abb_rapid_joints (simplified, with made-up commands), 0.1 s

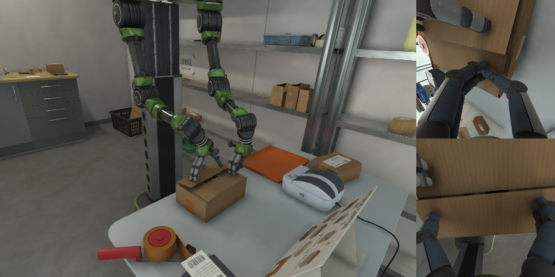R joints -9 11 74 41 -80 76, 556 -68 120, 21 5 -98, 23 -97 0, 126, tips 0 -89 136, 12 87 138, -12 88 138. L joints -14 24 57 -7 -84 -63, 600 42 117, 12 -52 -85, -18 83 -53, 0, tips 0 2 143, 12 -4 147, -12 -4 147. Torso joints 719. Base. Camera 1298 -577 666, -76 52 -39, 55 84 4
T_ROB_R: MoveAbsJ [-9.4,11.5,74.5,41.3,-80.0,76.5], v10, fine, tool0;
T_ROB_R: g_MoveTo 126.1;
T_ROB_R: Set_thumb [0.0,-89.3,136.3];
T_ROB_R: Set_index [11.5,86.9,137.7];
T_ROB_R: Set_middle [-11.5,88.2,137.8];
T_ROB_L: MoveAbsJ [-13.6,24.0,57.2,-7.4,-84.4,-63.2], v10, fine, tool0;
T_ROB_L: g_MoveTo 0.0;
T_ROB_L: Set_thumb [0.0,2.0,142.6];
T_ROB_L: Set_index [11.5,-3.9,146.7];
T_ROB_L: Set_middle [-11.5,-3.9,146.6];
Set_torso [718.6];
Set_base [0.0,0.0,0.0];

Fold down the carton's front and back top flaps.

T_ROB_R: MoveAbsJ [-9.2,11.8,73.3,41.5,-79.7,75.5], v50, fine, tool0;
T_ROB_R: Set_thumb [0.0,-87.9,137.3];
T_ROB_R: Set_index [11.5,83.5,140.0];
T_ROB_R: Set_middle [-11.5,87.9,138.0];
T_ROB_L: MoveAbsJ [-13.8,24.4,55.5,-7.6,-83.5,-62.9], v80, fine, tool0;
T_ROB_L: Set_thumb [0.0,2.3,142.9];
T_ROB_L: Set_index [11.5,1.4,143.8];
T_ROB_L: Set_middle [-11.5,1.6,145.0];
Set_base [-0.1,0.0,0.0];
